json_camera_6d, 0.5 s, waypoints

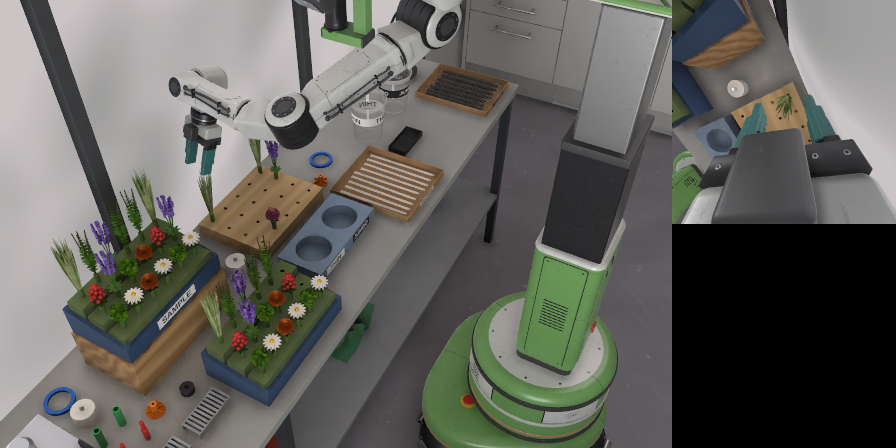R -353 -153 1889, -20 85 49, -69 -48 54, 56. Base. Camera 2192, -5 -71 -70
{"arm": {"position": [-0.353, -0.153, 1.889], "rotation": [-0.694, 0.232, -0.681, -0.691, -0.479, 0.541], "gripper": 0.056}, "base": [0.000, 0.000, 0.000]}

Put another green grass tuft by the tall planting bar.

{"arm": {"position": [-0.351, -0.124, 1.916], "rotation": [-0.695, 0.231, -0.681, -0.690, -0.481, 0.540], "gripper": 0.056}, "base": [0.000, 0.000, 0.000]}
